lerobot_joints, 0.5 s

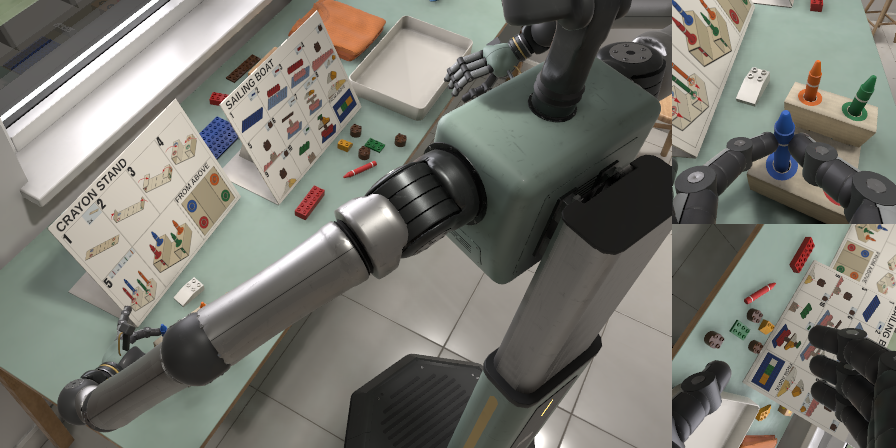R joints 78 91 -102 117 -29 22 45, 458 -301 263, 34 69 -64, 14 64 75, 56, tips 0 -48 145, 23 26 146, 0 26 147, -23 27 147. L joints 19 75 -81 52 24 73 149, 377 553 104, 42 -77 -48, -88 -47 -2, 6, tips 0 12 145, 23 -84 142, 0 -12 147, -23 -85 141. Torso joints 825. Base. Camera -328 697 1336, 47 -39 -79, -60 -80 3
{"right_j1.pos": 78.2, "right_j2.pos": 91.3, "right_j3.pos": -101.7, "right_j4.pos": 116.8, "right_j5.pos": -29.5, "right_j6.pos": 21.8, "right_j7.pos": 44.8, "right_grip.pos": 45, "right_thumb_x.pos": 0.0, "right_thumb_y.pos": -47.8, "right_thumb_z.pos": 145.1, "right_index_x.pos": 23.0, "right_index_y.pos": 25.7, "right_index_z.pos": 146.3, "right_middle_x.pos": 0.0, "right_middle_y.pos": 26.1, "right_middle_z.pos": 146.7, "right_ring_x.pos": -23.0, "right_ring_y.pos": 26.6, "right_ring_z.pos": 146.9, "left_j1.pos": 18.8, "left_j2.pos": 75.4, "left_j3.pos": -81.1, "left_j4.pos": 52.3, "left_j5.pos": 24.3, "left_j6.pos": 73.3, "left_j7.pos": 148.7, "left_grip.pos": 5, "left_thumb_x.pos": 0.0, "left_thumb_y.pos": 12.3, "left_thumb_z.pos": 145.3, "left_index_x.pos": 23.0, "left_index_y.pos": -84.3, "left_index_z.pos": 142.1, "left_middle_x.pos": 0.0, "left_middle_y.pos": -11.7, "left_middle_z.pos": 146.5, "left_ring_x.pos": -23.0, "left_ring_y.pos": -84.6, "left_ring_z.pos": 141.5, "t1.pos": 824.8, "forward.pos": 0.0, "left.pos": 0.0, "turn_left.pos": 0.0}

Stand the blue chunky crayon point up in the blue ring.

{"right_j1.pos": 78.2, "right_j2.pos": 91.3, "right_j3.pos": -101.7, "right_j4.pos": 116.8, "right_j5.pos": -29.5, "right_j6.pos": 21.8, "right_j7.pos": 44.8, "right_grip.pos": 44, "right_thumb_x.pos": 0.0, "right_thumb_y.pos": -47.8, "right_thumb_z.pos": 145.0, "right_index_x.pos": 23.0, "right_index_y.pos": 25.8, "right_index_z.pos": 145.8, "right_middle_x.pos": 0.0, "right_middle_y.pos": 26.5, "right_middle_z.pos": 146.9, "right_ring_x.pos": -23.0, "right_ring_y.pos": 26.4, "right_ring_z.pos": 147.0, "left_j1.pos": 17.5, "left_j2.pos": 70.4, "left_j3.pos": -79.3, "left_j4.pos": 45.6, "left_j5.pos": 23.1, "left_j6.pos": 75.5, "left_j7.pos": 147.1, "left_grip.pos": 0, "left_thumb_x.pos": 0.0, "left_thumb_y.pos": 7.0, "left_thumb_z.pos": 143.3, "left_index_x.pos": 23.0, "left_index_y.pos": -84.2, "left_index_z.pos": 142.1, "left_middle_x.pos": 0.0, "left_middle_y.pos": -3.1, "left_middle_z.pos": 143.6, "left_ring_x.pos": -23.0, "left_ring_y.pos": -84.6, "left_ring_z.pos": 141.4, "t1.pos": 824.8, "forward.pos": 0.0, "left.pos": 0.0, "turn_left.pos": 0.0}
